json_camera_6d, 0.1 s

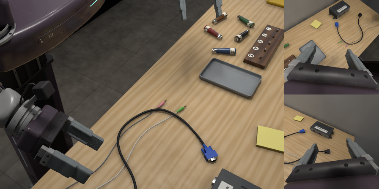R -99 118 572, 83 53 16, -9 41 -91, 90. L 175 -237 903, 12 99 5, -99 12 -4, 94. Camera 733, 0 -70 -71
{"right": {"position": [-0.099, 0.118, 0.572], "rotation": [0.544, -0.744, -0.389, -0.090, 0.410, -0.908], "gripper": 0.090}, "left": {"position": [0.175, -0.237, 0.903], "rotation": [0.041, 0.042, -0.998, -0.992, 0.124, -0.036], "gripper": 0.094}}

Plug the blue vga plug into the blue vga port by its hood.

{"right": {"position": [-0.061, 0.140, 0.577], "rotation": [0.616, -0.671, -0.414, -0.224, 0.355, -0.908], "gripper": 0.085}, "left": {"position": [0.176, -0.236, 0.903], "rotation": [0.040, 0.043, -0.998, -0.992, 0.122, -0.034], "gripper": 0.094}}
